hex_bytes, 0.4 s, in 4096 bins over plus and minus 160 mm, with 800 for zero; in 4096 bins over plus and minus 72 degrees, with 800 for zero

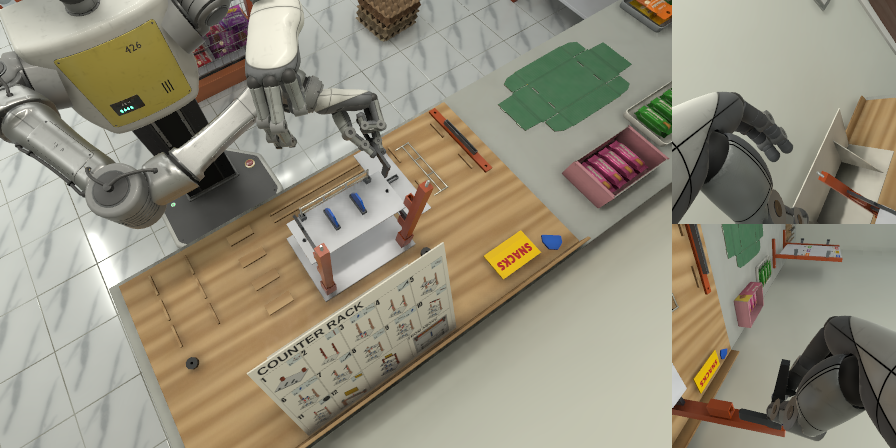R 66 597 408, 50 55 -67, 83 -10 54, 0, tips 17 41 134, 18 56 136, 7 48 68, -11 47 60. L -78 418 333, 17 95 -25, 7 24 97, 57, tips 13 -14 134, 26 -87 136, 7 -88 135, -11 -43 71. Base. Camera 1701, -2 92 38, 100 2 0

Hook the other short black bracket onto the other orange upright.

8409539F88687A97ABFFF80080080080080080080080080080080080080080080080080080072B800800800800800800800800800800800800800800800
